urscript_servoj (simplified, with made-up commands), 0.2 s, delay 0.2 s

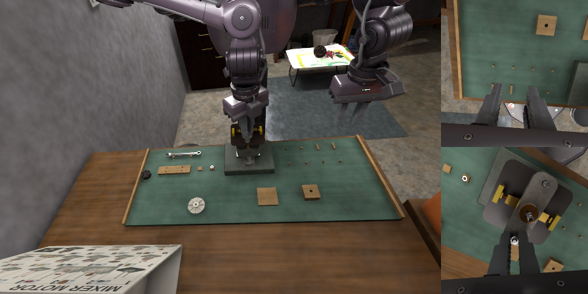R joints 115 16 -112 104 -70 19 143, 435 -25 199, 0 0 -100, -56 83 0, 9. L joints 130 46 -128 113 -72 21 -27, 451 226 230, 0 0 -100, 3 -100 0, 30. Torso joints 750. Base. Camera 879 -22 623, -66 -13 -74, -6 99 -13
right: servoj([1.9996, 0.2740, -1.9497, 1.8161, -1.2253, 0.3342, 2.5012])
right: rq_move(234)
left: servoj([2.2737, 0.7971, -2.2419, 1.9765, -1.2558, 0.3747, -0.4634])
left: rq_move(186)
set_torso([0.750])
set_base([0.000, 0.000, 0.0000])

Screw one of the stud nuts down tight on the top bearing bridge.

right: servoj([1.9212, 0.2916, -1.8637, 1.7904, -1.3181, 0.2856, 3.0070])
right: rq_move(199)
left: servoj([2.2723, 0.7960, -2.2420, 1.9752, -1.2549, 0.3745, -0.4635])
set_base([0.000, 0.000, -0.0001])
